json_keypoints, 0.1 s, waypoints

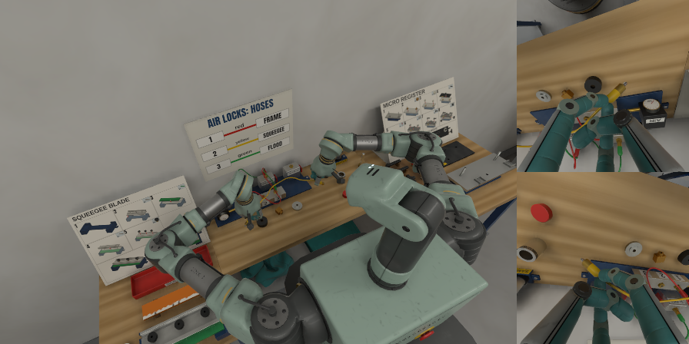R 532 -180 125, 20 9 -98, 29 95 14, 12, tips 0 28 100, 3 0 144, -10 1 144. L 501 124 121, 16 -11 -98, -25 96 -14, 13, tips 0 -28 101, 7 4 142, -6 4 142. Base. Camera -98 246 986, 67 -19 -72, -39 -92 -11
{"right": {"points": [508.7, -190.9, 242.0, 527.5, -195.3, 122.6, 536.8, -165.5, 127.1], "thumb": [0.0, 28.3, 100.4], "index": [2.8, 0.1, 144.3], "middle": [-10.1, 0.7, 144.4]}, "left": {"points": [481.4, 137.1, 238.3, 496.8, 140.1, 118.2, 504.9, 108.7, 122.9], "thumb": [0.0, -28.0, 101.4], "index": [6.8, 4.2, 142.3], "middle": [-5.8, 4.4, 141.8]}, "base": [0.0, 0.0, 0.000]}

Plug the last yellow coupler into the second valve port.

{"right": {"points": [523.1, -199.6, 246.6, 547.8, -191.5, 128.4, 558.2, -162.8, 136.8], "thumb": [0.0, 28.3, 101.2], "index": [-9.6, -4.6, 137.2], "middle": [-2.5, 2.4, 141.1]}, "left": {"points": [490.7, 139.2, 240.7, 511.7, 128.7, 121.8, 520.9, 97.6, 130.9], "index": [-4.7, 5.0, 136.1], "middle": [6.9, 6.3, 134.4]}, "base": [0.5, 0.1, 0.000]}
